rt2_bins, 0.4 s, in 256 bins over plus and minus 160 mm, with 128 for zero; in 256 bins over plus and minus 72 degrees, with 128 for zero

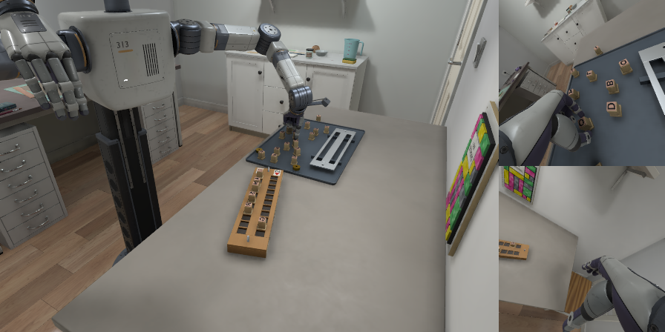R 469 -328 1261, 0 0 -100, 100 0 0, 96, tips 15 -12 123, 21 106 124, 4 106 125, -13 107 122, -28 104 102. L 362 530 888, 0 0 -100, 70 -71 0, 16, tips 15 -25 124, 15 -68 125, 6 -43 74, -10 -40 66, -21 -39 59. Base. Camera 1046 -487 1434, -59 63 -50, 73 69 1

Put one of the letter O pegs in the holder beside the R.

0 128 128 128 128 128 128 0 128 128 128 128 128 128 128 128 128 128 128 128 128 128 128 128 128 128 128 128 128 235 128 123 128 128 131 128 128 128 128 128 128 128 128 128 128 128 128 128
